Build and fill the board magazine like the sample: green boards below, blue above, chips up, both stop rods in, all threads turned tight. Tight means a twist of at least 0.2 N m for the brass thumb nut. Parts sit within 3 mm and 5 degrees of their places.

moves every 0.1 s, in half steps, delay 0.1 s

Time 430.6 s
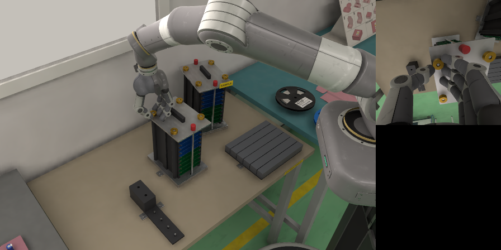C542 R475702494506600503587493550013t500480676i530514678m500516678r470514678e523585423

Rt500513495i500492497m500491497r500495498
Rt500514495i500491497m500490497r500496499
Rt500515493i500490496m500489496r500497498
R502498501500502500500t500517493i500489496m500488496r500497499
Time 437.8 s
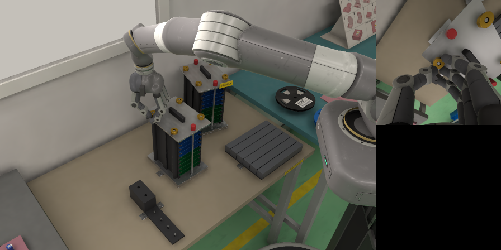C542 R473702492507600498599493487002t500487674i530515678m500513677r470509675e520592420

R502498508500520500500t500506497
R499500509502536501500
R499500509503542499500
R499500509501540498500t500505498i500494497m500497499
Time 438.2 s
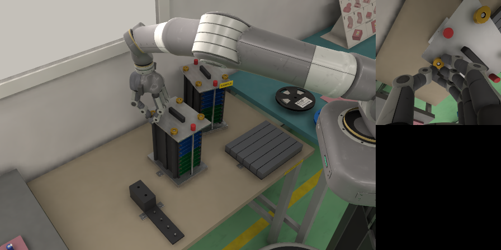C542 R472702493507600498596493474003t500487674i530514678m500513677r470509676e520593420

R500500512500524500500t500502500i500497499m500501500
R505500512500510500500t500498501i500500499m500504501r500501500
Rt500496501i500501500m500505501r500502500
R505500512t500495500i500502500m500505501r500504500
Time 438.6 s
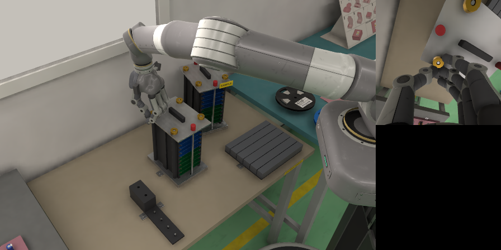C542 R471702492506600496590493457001t500487674i530516679m500512677r470509676e519595420

Rt500494500i500503500m500506500r500505500
Rt500488501i500508499m500507500r500510501
Rt500488501i500506499m500506501r500509502
Rt500489502i500504500m500504501r500507502
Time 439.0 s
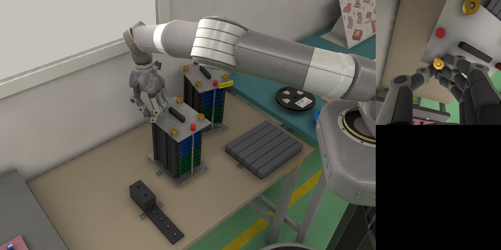C542 R472702494506600496590493457015t500481674i530520678m500519677r470515676e519595421

Rt500491501r500504501
Rt500493502m500502500
R498500499
R499498497m500501500r500501501
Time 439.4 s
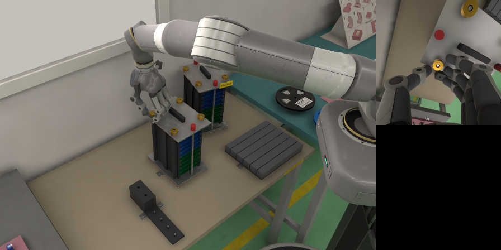C542 R472702494506600497590493456026t500473675i530524678m500523678r470522678e519595421

R500498500t500498501
Rt500503500
Rt500505499
hold
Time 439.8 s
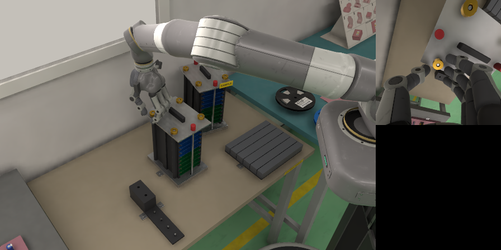C542 R472701494507600496590493456030t500470677i530524678m500523678r470523678e519595421

Rt500498500i500505500m500505500r500505500
R500492500t500490500i500511500m500512500r500512500
R500480500
R503464499t500492500
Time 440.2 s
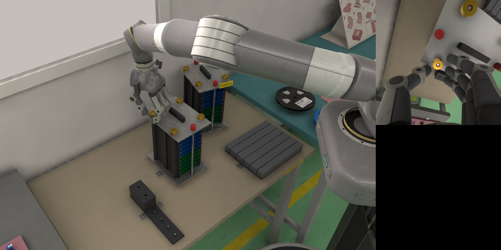C542 R472701494507600496590493456034t500470676i530528678m500528678r470528679e519595421

R506450497
R521442487
R540440479
R558440469
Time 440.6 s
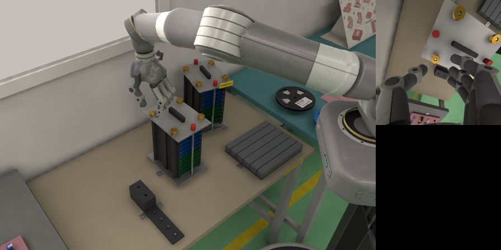C542 R474691493506600497590493456049t500463676i530535678m500535678r470535679e521587418

R571442462
R568450463
R558458469
R540472479
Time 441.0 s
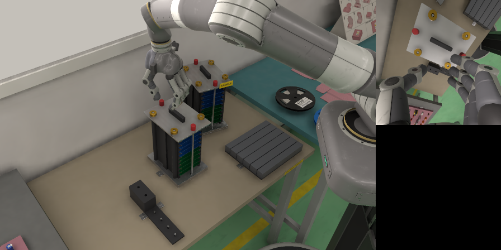C542 R488678485505600497590494456050t500462676i530535678m500535678r470535679e528572407

R523484488
R510494494
hold
hold
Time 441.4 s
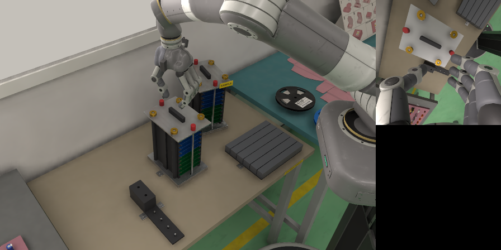C542 R494674482506600497590493457050t500462676i530535678m500535678r470535679e532566404

hold
hold
hold
hold
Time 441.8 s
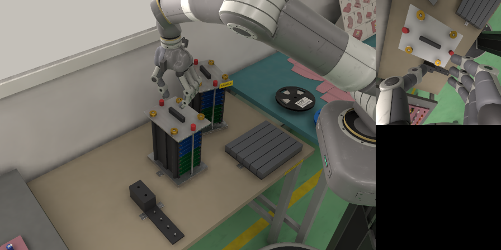C542 R494674482506600496590493456050t500462676i530535678m500535678r470535679e531567404

hold
hold
hold
hold
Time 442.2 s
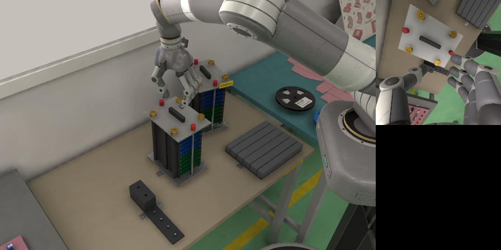C542 R494674482507600496590493456050t500462676i530535678m500535678r470535679e531567404

hold
hold
hold
hold
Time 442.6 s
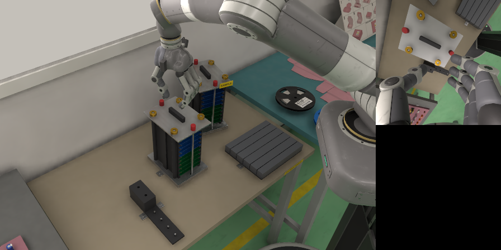C542 R494674482507600496590493456050t500462676i530535678m500535678r470535679e531567404

done
